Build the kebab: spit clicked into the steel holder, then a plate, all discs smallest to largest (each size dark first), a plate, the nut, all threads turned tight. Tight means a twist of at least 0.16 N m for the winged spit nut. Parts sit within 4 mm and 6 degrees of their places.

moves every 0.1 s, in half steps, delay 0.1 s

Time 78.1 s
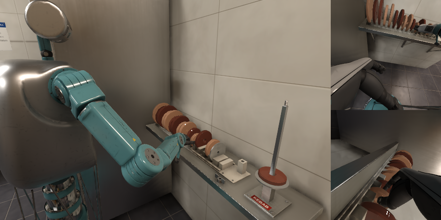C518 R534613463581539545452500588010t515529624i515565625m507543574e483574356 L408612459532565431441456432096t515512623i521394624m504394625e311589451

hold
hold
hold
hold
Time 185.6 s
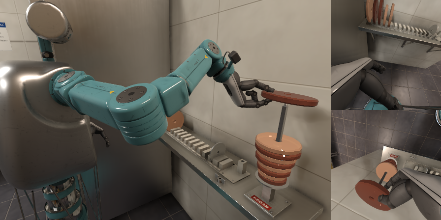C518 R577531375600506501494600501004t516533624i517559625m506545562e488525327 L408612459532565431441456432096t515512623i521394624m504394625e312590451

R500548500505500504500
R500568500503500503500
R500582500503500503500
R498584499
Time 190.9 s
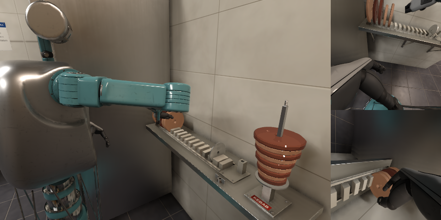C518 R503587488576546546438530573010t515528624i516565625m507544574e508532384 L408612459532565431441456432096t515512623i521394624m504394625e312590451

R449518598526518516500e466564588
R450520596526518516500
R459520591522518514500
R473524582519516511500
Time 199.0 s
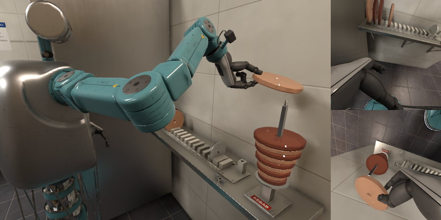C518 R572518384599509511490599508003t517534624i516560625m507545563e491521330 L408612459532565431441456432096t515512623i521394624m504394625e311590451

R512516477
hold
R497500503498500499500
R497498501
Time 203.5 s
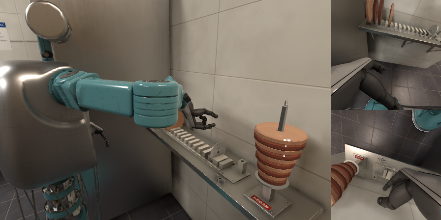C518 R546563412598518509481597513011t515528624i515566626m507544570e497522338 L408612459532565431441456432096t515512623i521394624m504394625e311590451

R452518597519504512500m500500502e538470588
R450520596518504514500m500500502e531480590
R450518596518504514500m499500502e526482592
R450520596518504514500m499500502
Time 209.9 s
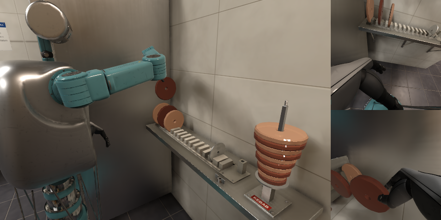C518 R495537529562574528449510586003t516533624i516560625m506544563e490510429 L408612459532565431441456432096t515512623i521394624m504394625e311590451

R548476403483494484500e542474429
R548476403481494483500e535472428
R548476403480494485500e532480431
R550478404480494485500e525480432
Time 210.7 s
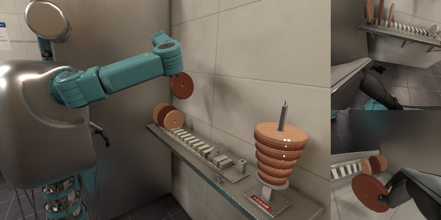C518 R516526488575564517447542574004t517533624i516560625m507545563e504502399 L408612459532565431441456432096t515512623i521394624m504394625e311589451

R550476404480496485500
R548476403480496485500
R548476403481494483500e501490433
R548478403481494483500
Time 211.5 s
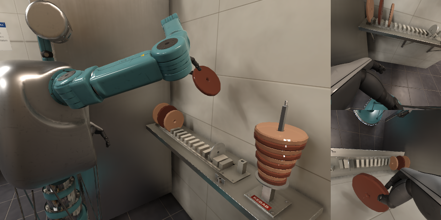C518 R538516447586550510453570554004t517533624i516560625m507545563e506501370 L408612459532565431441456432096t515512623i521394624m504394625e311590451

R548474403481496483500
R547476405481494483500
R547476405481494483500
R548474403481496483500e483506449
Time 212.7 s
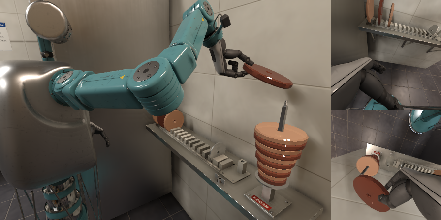C518 R567511390597522509477596515004t517533624i516560625m507545563e496514338 L408612459532565431441456432096t515512623i521394624m504394625e311590451

R531542439482494486500
R531542437483496484500
R523534451488496486500
R508516477494498493500
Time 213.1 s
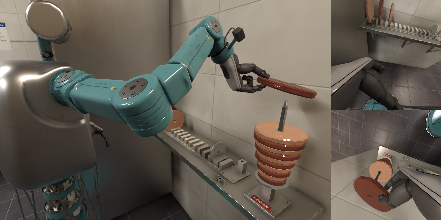C518 R574520377599513510486599502004t516533624i516560625m507545563e490522329 L408612459532565431441456432096t515512623i521394624m504394625e311590451

R500502496
hold
hold
hold
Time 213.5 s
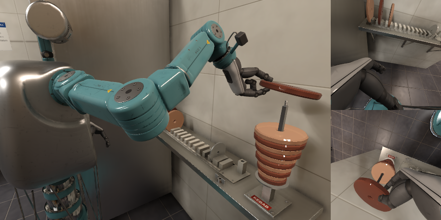C518 R574521375599512511488599501004t515533624i516560625m507545563e488523327 L408612459532565431441456432096t515512623i521394624m504394625e311590451

hold
hold
R497496501
hold
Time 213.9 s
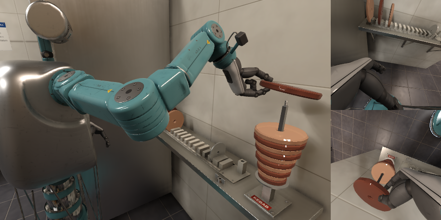C518 R574521375599512511488599501004t515533624i516560625m507545563e488523327 L408612459532565431441456432096t515512623i521394624m504394625e311590451

hold
R499498502499500497500
hold
R500502500
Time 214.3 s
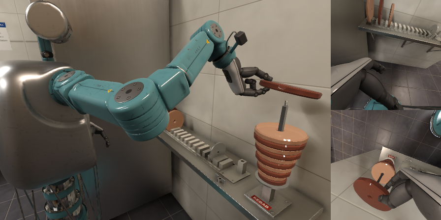C518 R574521375599512511488599501004t515533624i516560625m507545563e488523328 L408612459532565431441456432096t515512623i521394624m504394625e311590451

R499514497
R500526496
R502532496
R501532498
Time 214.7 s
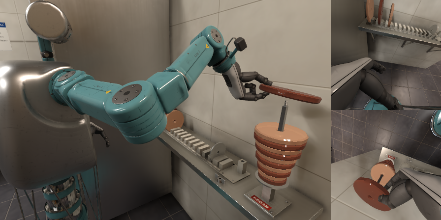C518 R574525375599512511488599501004t515533624i516560625m507545563e487524326 L408612459532565431441456432096t515512623i521394624m504394625e311590451

R498536499500500496500
R498540499501500494500
R498548499501500492500e482520486
R498556499500500489500e480522485 Le500500500
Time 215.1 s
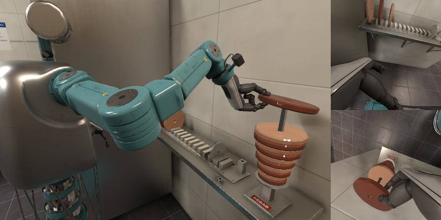C518 R574533375599509510491600501004t515533624i516560625m507545563e485526324 L408612459532565431441456432096t515512623i521394624m504394625e311590451

R497564501500498489500e479518484
R499568502501498492500e480510485
R500558500500500496500
R499534502
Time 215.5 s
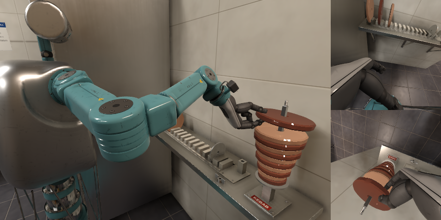C518 R574547375599503511497600501004t515533624i516560625m507545563e481529321 L408612459532565431441456432096t515512623i521394624m504394625e311589451

R498514499
hold
hold
hold
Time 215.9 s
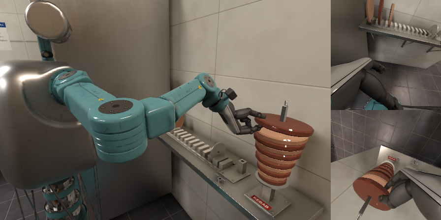C518 R574550375599503511497600501004t515533624i516560625m507545563e480529320 L408612459532565431441456432096t515512623i521394624m504394625e311590451

R502502501500500500500t501523491i504477490
Rt500508498i501492498
R500500500t500499500i499501500
Ri497502500
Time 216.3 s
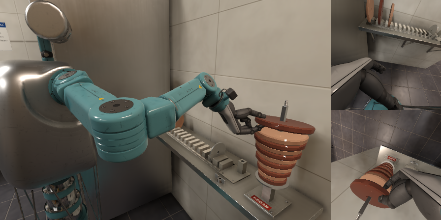C518 R574550375599504511496600501005t514531624i517559625m507545563e480529321 L408612459532565431441456432096t515512623i521394624m504394625e311590451

Rt500499499i499503500
Ri500503500
Rt500498500i500504500
Rt500498500i499505500
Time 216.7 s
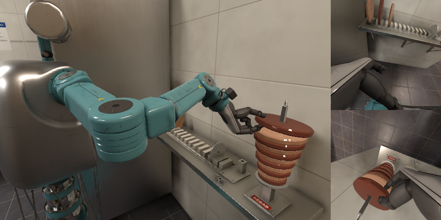C518 R574549375599503511497600501008t515530624i516561625m507545563e480529320 L408612459532565431441456432096t515512623i521394624m504394625e311590451

hold
Ri499506501
R500504500i499506501
R494510499i499506501
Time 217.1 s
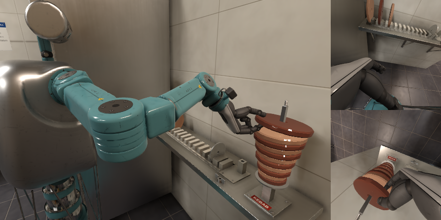C518 R574549375599503511497600501010t515528624i516562624m507545563e480529320 L408612459532565431441456432096t515512623i521394624m504394625e311590451

R487516499i499506501
R481514498i499507501
R480506500
R478504501i499507501
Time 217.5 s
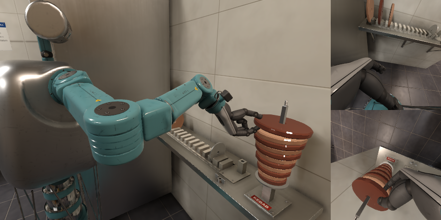C518 R571551375599503511497600501011t515528624i515564625m507545563e479530319 L408612459532565431441456432096t515512623i521394624m504394625e311590451

R473506502i500505500
R462502501
R454494502i500498499e476516485
R467496501i500496500m500499505
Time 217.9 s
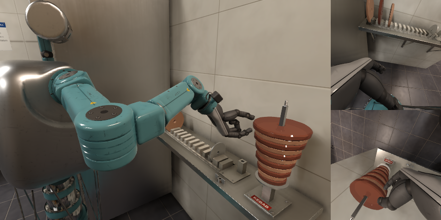C518 R564551375599503511497600501014t515528624i515570625m507545563e476531317 L408612459532565431441456432096t515512623i521394624m504394625e311590451

Rm500499506
Rm500500506
R500500500m500501504
Rm500501503
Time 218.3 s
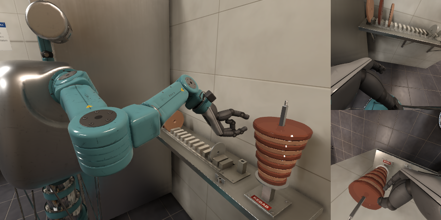C518 R561551375599503511497600501012t515528624i515566625m507544569e474533316 L408612459532565431441456432096t515512623i521394624m504394625e311590451

Rt500499501i500501501m500500503
Rt500491502i500511502m499499511
Rt500477502i500525502m498511535
Rt501468500i502530500m497539550
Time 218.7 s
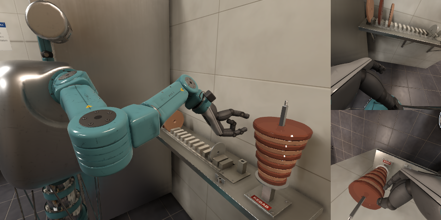C518 R561551375599503511497600501019t514523625i515573627m506544577e474533316 L408612459532565431441456432096t515512623i521394624m504394625e311590451

Rt501469497i505527497m498554542
Ri505517496m499546520
Ri504508498m500529504
Rt500496499m501514500
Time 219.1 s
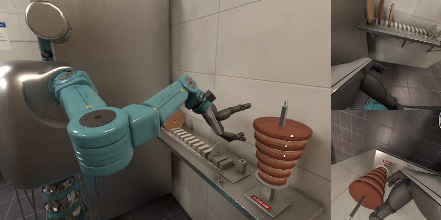C518 R561551375599503511497600501093t515490624i520602625m504596626e474533316 L408612459532565431441456432096t515512623i521394624m504394625e311590451

hold
hold
hold
R483508540509504510500t500510501i500494501m500495499
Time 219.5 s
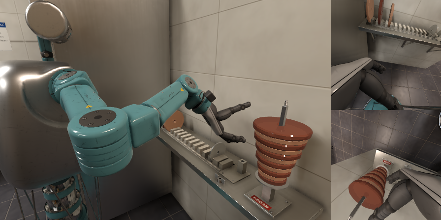C518 R561551375599503511497600501096t515488623i521606624m504606626e474533316 L408612459532565431441456432096t515512623i521394624m504394625e311590451

R466516579518508519500t500512501i500489501m500489499
R460520598521510522500t500512501i500488501m500489500
R460522598521510522500t500512500i500489500m500487500
R461520596521508522500t500513500i500489500m500487500
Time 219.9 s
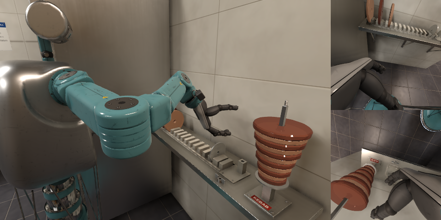C518 R554555391599514506485598514079t515500624i521594626m505595625e482529322 L408612459532565431441456432096t515512623i521394624m504394625e311590451

R459520595521508522500t500513500i500489500m500488500
R459520595522510525500t500513500i500489500m500488500
R461520596522510525500t500511500i500489500m500488500
R461518596523508523500t500509500i500488500m500488500e546470570
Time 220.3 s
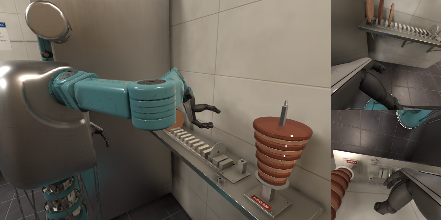C518 R546560411595530503471591530049t515515624i521580626m505580625e494522335 L408612459532565431441456432096t515512623i521394624m504394625e311590451

R459518595521508522500t500509500i500487500m499488500e539470571
R459518595521508522500t500508500i500494500m499495500e533474571
R459520595523508523500t500503500i500495500m500495500e529478574
R461520594523510523500t500503500m500498500
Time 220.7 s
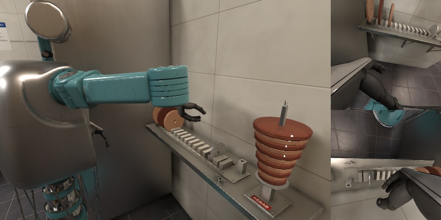C518 R537564432590545502459579546027t515526625i521568626m504568625e503516350 L408612459532565431441456432096t515512623i521394624m504394625e311590451

R461518594523510523500t500503499i500495499
R460518594523508523500t500502500i500499500
R460518594521508522500
R460518594521508522500
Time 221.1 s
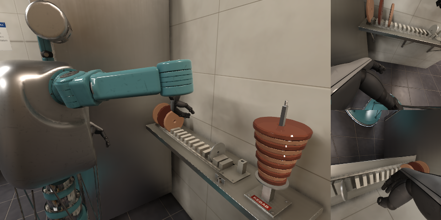C518 R528569452581558504452563561022t515528624i521564625m504566625e507514366 L408612459532565431441456432096t515512623i521394624m504394625e311590451

R460518594523508523500e506504568
R460520594523508523500e503506564
R460518594524508521500e499512567
R460518594524508521500
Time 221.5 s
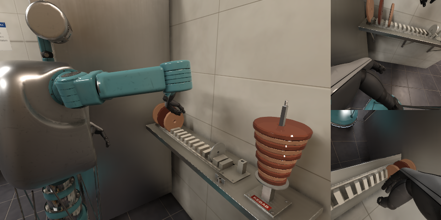C518 R519573472571570509447544573022t515528624i521565626m504566625e509515381 L408612459532565431441456432096t515512623i521394624m504394625e312590451

R460516592523508523500
R460518592523508523500
R460518592522510520500
R460518592522510520500
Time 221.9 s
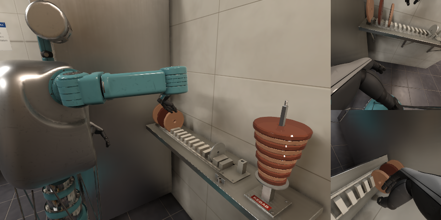C518 R510577492559579516447523582022t515528624i521565626m504566625e508519395 L408612459532565431441456432096t515512623i521394624m504394625e311590451

R461518590524508521500e481530559
R471524581521506518500
R484528567516506513500
R494520539509504508500
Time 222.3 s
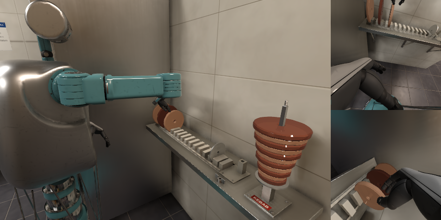C518 R502582511549584524451504587022t515528624i521565626m504566625e503526408 L408612459532565431441456432096t515512623i521394624m504394625e311589451

R501508513
hold
hold
hold
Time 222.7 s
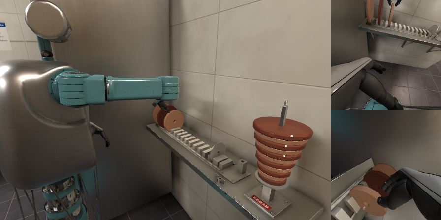C518 R501584514547584526452500587022t515528624i521565626m504566625e502529412 L408612459532565431441456432096t515512623i521394624m504394625e311589451

hold
R501500498
R503500499
hold
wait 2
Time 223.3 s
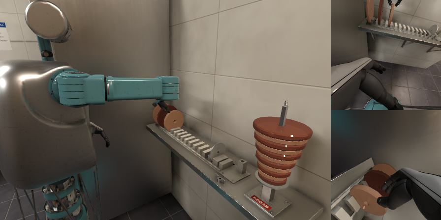C518 R502584514547584526451500587022t515528624i521565626m504566625e502529411 L408612459532565431441456432096t515512623i521394624m504394625e311589451

R507514503
R513528506
R515532506
R514526508
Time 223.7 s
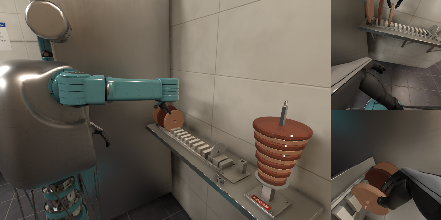C518 R504588515547584526452500587022t515528624i521565626m504566625e501531412 L408612459532565431441456432096t515512623i521394624m504394625e311589451

R510522507
R509516504
R506508502
hold
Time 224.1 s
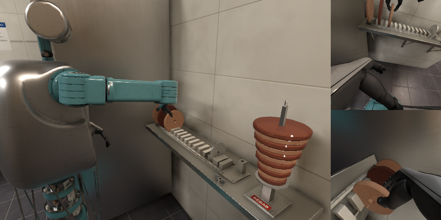C518 R506592516547584526451500587022t515528624i521565626m504566625e500533413 L408612459532565431441456432096t515512623i521394624m504394625e311589451

hold
R500500500
hold
Rt500505500i500494500m500495500
hold
R500502500t500505500i500493500m500495500
Rt499500500i500498500m500495500
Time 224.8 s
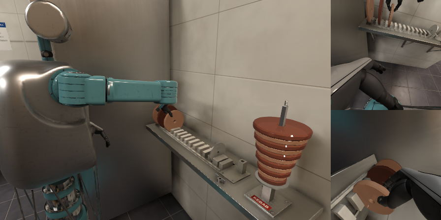C518 R506592516547584526451500587016t515531625i521562626m504563625e500533414 L408612459532565431441456432096t515512623i521394624m504394625e311589451

Rt500507498i500494498m500498499
Rt502519494i500487495m500495498
Rt504531488i499481492m501492496
Rt504533486i499479491m501491496
Ri498478490m501490495
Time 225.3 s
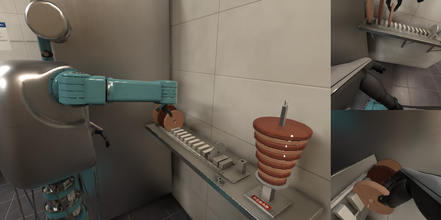C518 R506592516547584526452500587012t515533624i521559626m504560625e500533414 L408612459532565431441456432096t515512623i521394624m504394625e311589451

hold
hold
R500504500t501533485m500491497
R500490500
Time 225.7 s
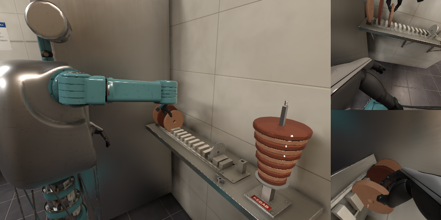C518 R506592516547584526452499588011t518531625i530557625m505559624e500533414 L408612459532565431441456432096t515512623i521394624m504394625e311589451

R501462498
R501426498
R500400496499498497500i490478490e510442491
R507396479494496493500e512436483
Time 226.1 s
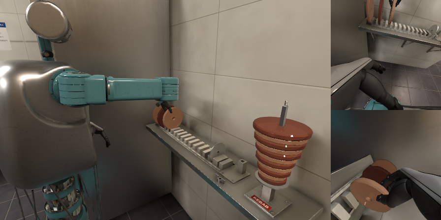C518 R506582516547584526452500588012t519531625i530557625m505560626e501530413 L408612459532565431441456432096t515512623i521394624m504394625e311589451

R518410458488494488500t503534484i492479490m500489494e514440467
R530428437484494487500e516450457
R536446422479492482500e516456448
R541452415478492480500e514460447
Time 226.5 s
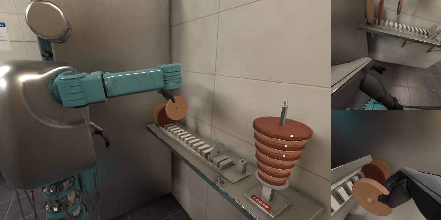C518 R511565506553582521449512585011t516533624i521559626m504559625e504518407 L408612459532565431441456432096t515512623i521394624m504394625e311590451

R542456413476492479500e511462444
R540456413476492479500t505532486
R540456413476492479500
R540456413476492479500
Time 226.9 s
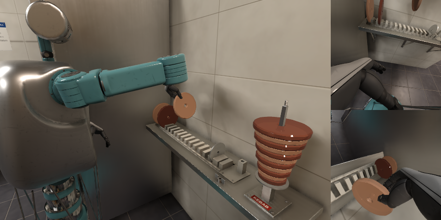C518 R520555487564576512447533578011t516533624i521559626m504559625e507510395 L408612459532565431441456432096t515512623i521394624m504394625e311590451

R542458412476492479500
R542458412476492479500
R542458413477492477500e497478446
R542456413477492477500e495480446
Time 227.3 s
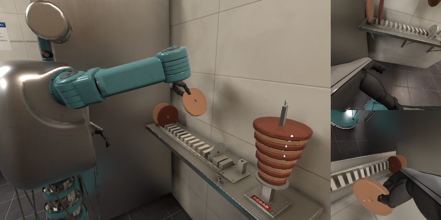C518 R529546468574567504449552568011t517533624i521559626m504559625e507506383 L408612459532565431441456432096t515512623i521394624m504394625e311590451

R542456412476492479500e494482449
R541458411476494479500t503533485m500492496
R541458411477494477500
R542458413477492477500
